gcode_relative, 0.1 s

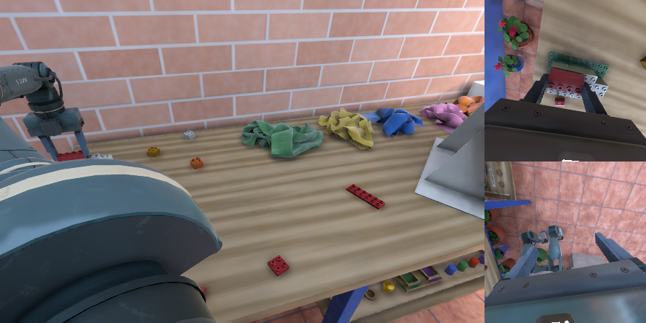R 330 -301 278, 0 0 -100, 0 -100 0, 110. L 24 803 91, 0 0 -100, 96 -28 0, 62. Base. Head 54 34. Camera 82 71 445, 49 67 -57, 81 -59 0

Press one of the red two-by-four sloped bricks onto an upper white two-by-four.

T2 G91 G1 X0.1 Y0.1 Z-1.4 A0.0 B0.0 C0.0 S52.2
